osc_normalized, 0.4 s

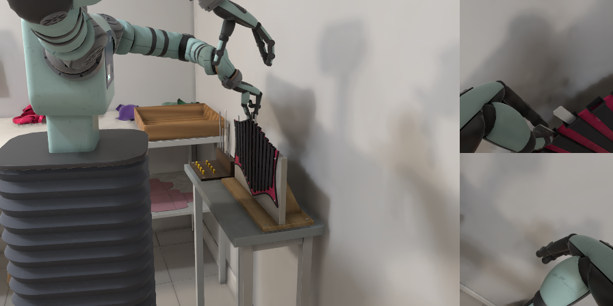R 359 -335 483, 0 0 -100, 100 0 0, 81, tips 13 -10 103, 18 89 104, 3 90 105. L 474 130 267, 9 2 -100, -96 -25 -9, 0, tips 13 -29 105, 14 -43 106, 5 -37 56. Base. Camera 201 -1249 581, 14 95 -29, 99 -15 0

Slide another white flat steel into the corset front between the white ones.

[0.000, 0.000, 0.000, 0.000, 0.000, 0.000, -1.00, 0.000, 0.000, 0.000, 0.000, 0.000, 0.000, 0.000, 0.000, 0.000, 0.000, 0.000, 0.000, 0.000, 0.000, 0.000, 0.66, -0.001, 0.054, -0.003, -0.011, -0.074, -0.002, 0.000, 0.000, 0.030, 0.000, 0.000, 0.000]
